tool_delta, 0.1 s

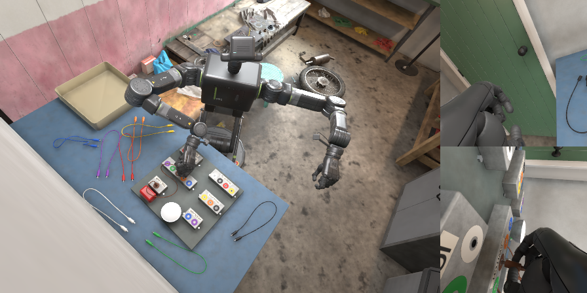R -67 1032 478, -72 59 -37, 41 -7 -91, 0, tips 18 35 105, 18 57 108, 6 45 63, -10 43 56, -22 42 51. L 532 913 401, -26 91 -33, 14 37 92, 11, tips 17 -29 106, 18 -65 108, 6 -43 74, -10 -40 66, -22 -39 60. Base. Camera 1103, 11 85 52, 99 -13 0

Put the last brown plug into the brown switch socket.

R504500503500500500499t504526483i506476480m500500501r500500500l501499500 L500500500500500500501t500500500i500500500m500500500r500500500l500500501 B500500500
